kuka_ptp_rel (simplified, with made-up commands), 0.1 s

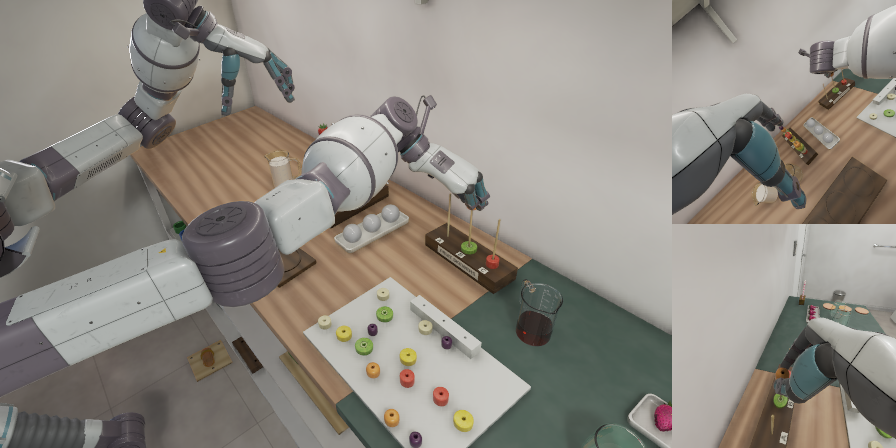R joints 127 2 -97 44 -127 86 -52, 1065 -12 182, 46 12 -88, 25 -97 0, 8, tips 22 40 153, 23 79 154, 9 56 78. L joints 113 50 -38 112 68 -112 45, 688 274 399, 0 0 -100, -100 0 0, 119, tips 22 14 152, 30 -130 154, 6 -130 154. Torso joints 364. Base. Camera 584 -699 756, 19 78 -60, 94 -32 -11

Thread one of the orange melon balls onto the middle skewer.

R: PTP_REL {A1 0.02, A2 0.03, A3 0.00, A4 0.06, A5 0.00, A6 0.02, A7 0.03}
R: GRIP(0.0)
